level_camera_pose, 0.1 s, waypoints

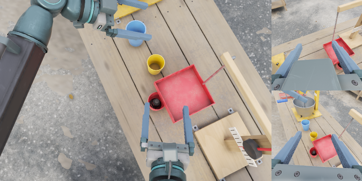R 72 531 75, 8 50 86, 100 0 -9, 80. L 22 533 309, 86 50 8, 9 1 -100, 80. Camera 939, 0 97 22, 100 0 0
R518633269508550586600500491080 L506633327586550508509501400080

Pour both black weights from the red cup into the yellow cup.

R518648269508549587600500491080 L505648327587549508510500400080
